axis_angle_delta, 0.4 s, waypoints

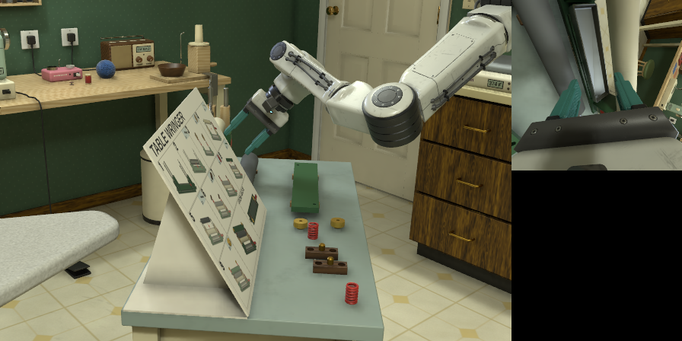R 875 170 102, 59 31 -74, 66 35 67, 57. Base. Camera 76 1376 517, 50 -80 -32, -84 -53 2

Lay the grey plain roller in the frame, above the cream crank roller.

position: -1.9 1.0 -1.1; rotation: -0.46 0.89 -0.01 26.0
base: 0.0 0.0 0.0
